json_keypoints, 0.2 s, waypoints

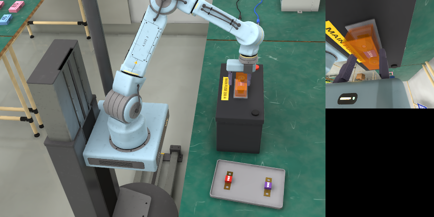R 509 156 223, 0 -16 -99, 100 1 0, 56. Base. Camera 491 -1080 1222, -19 72 -67, 98 17 -9
{"arm": {"points": [509.1, 175.7, 341.8, 471.0, 155.5, 223.5, 547.3, 156.3, 223.4]}, "base": [0.0, 0.0, 0.000]}

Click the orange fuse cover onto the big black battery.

{"arm": {"points": [510.5, 174.5, 361.8, 473.2, 153.9, 243.3, 549.4, 155.8, 243.5]}, "base": [0.0, -0.6, 0.000]}
